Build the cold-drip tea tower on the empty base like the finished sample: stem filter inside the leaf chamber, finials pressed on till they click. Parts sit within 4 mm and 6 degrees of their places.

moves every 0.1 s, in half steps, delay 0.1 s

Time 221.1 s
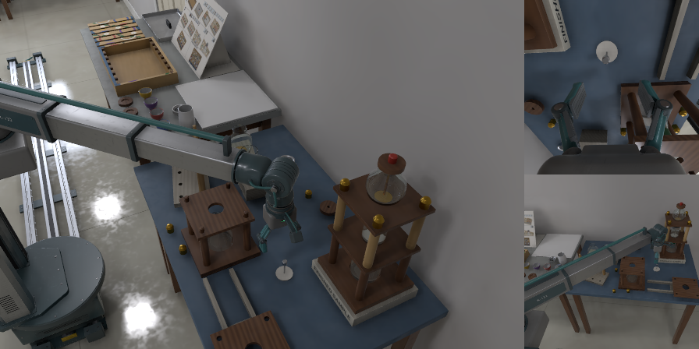C542 R510726432500600500409500458076e488670440

hold
hold
hold
hold
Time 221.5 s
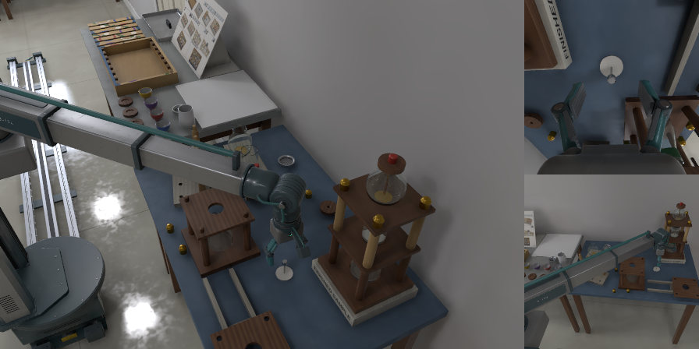C542 R512731430500600500409500458076e489674439

R500514500498500500460
R500528502498500500460
R500536502500500500460
R500534500500500500500
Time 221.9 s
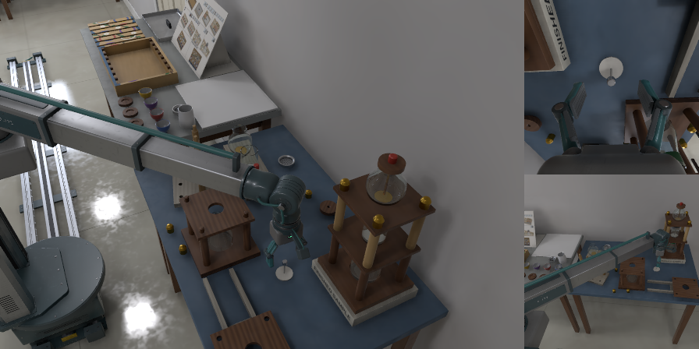C542 R512735430500600500409500458067e489677439

R500522500500500500467
hold
hold
hold
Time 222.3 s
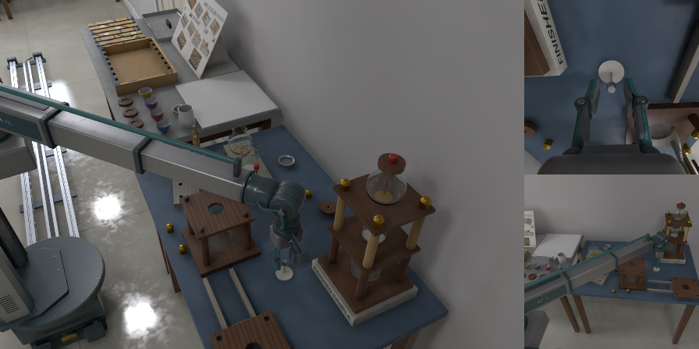C542 R512738430500600500409500458034e489679439

hold
hold
hold
R500500500500500500466
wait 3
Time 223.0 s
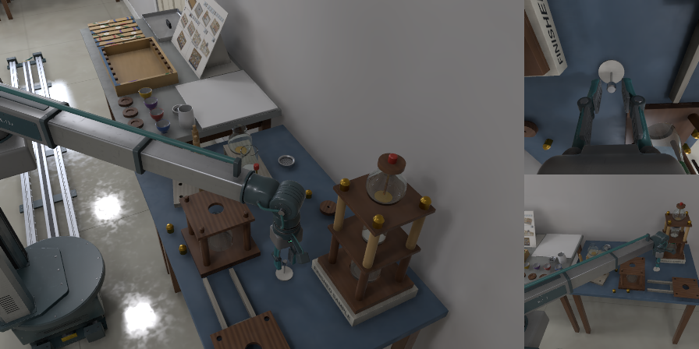C542 R512738430500600500409500458019e489679439

hold
hold
hold
hold
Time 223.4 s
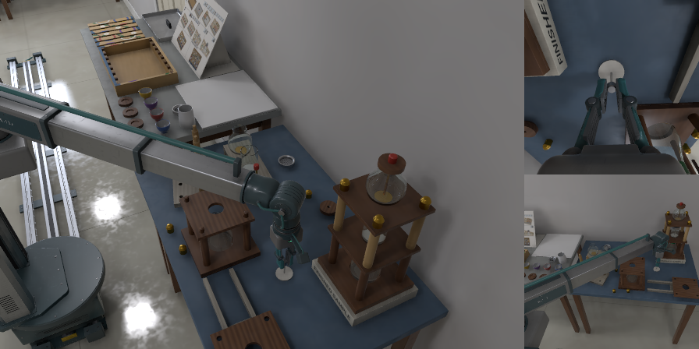C542 R512738430500600500409500458013e489679439

R499488504
R496466513502498500500
R491444536502494502500
R486430565504488501500
R480430592505484503500
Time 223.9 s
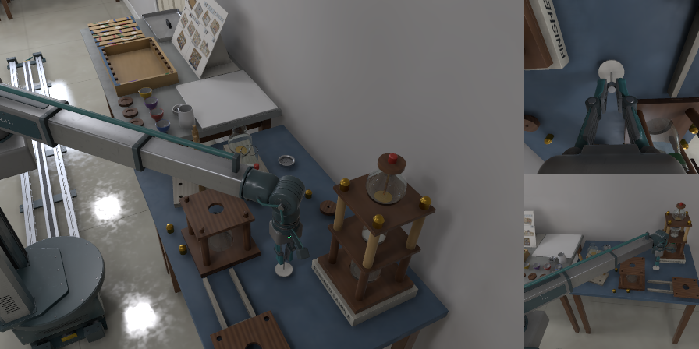C542 R511732433499600501410500456013e488672443

R474432607507480503500
R469440616505478503500
R470444620504476501500
R468448620502474502500
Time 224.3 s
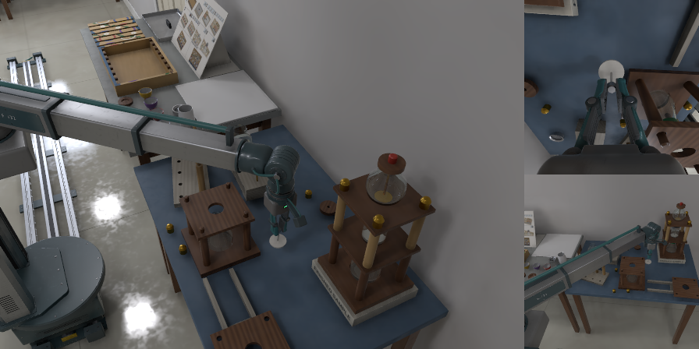C542 R508722448498600503415500447013e485665455

R468452620500474500500
R466452623500474500500
R466456623500474498500
R467460625500474498500
